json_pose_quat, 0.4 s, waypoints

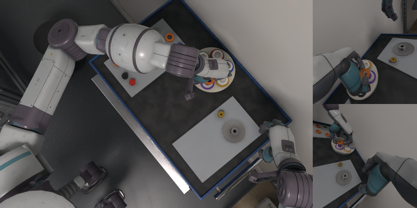R 770 -225 155, 1 0 -100, 82 57 1, 46, tips 21 25 153, 34 92 155, 9 91 155. L 794 51 84, 0 1 -100, -89 45 0, 15, tips 25 -32 134, 27 -81 136, 8 -55 79. Base. Camera 486 -25 1042, 10 13 -99, 77 -63 0
{"right": {"position": [0.770, -0.225, 0.155], "rotation": [0.002, 0.461, 0.887, 0.004], "gripper": 0.046, "thumb": [0.021, 0.025, 0.153], "index": [0.034, 0.092, 0.155], "middle": [0.009, 0.091, 0.155]}, "left": {"position": [0.794, 0.051, 0.084], "rotation": [0.003, -0.526, 0.851, 0.001], "gripper": 0.015, "thumb": [0.025, -0.032, 0.134], "index": [0.027, -0.081, 0.136], "middle": [0.008, -0.055, 0.079]}, "base": [0.000, 0.000, 0.000]}

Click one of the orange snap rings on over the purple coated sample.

{"right": {"gripper": 0.047, "thumb": [0.021, 0.024, 0.153]}, "left": {"position": [0.794, 0.051, 0.080], "rotation": [0.005, -0.525, 0.851, -0.001], "gripper": 0.000, "thumb": [0.026, -0.051, 0.126], "index": [0.030, -0.062, 0.126]}}
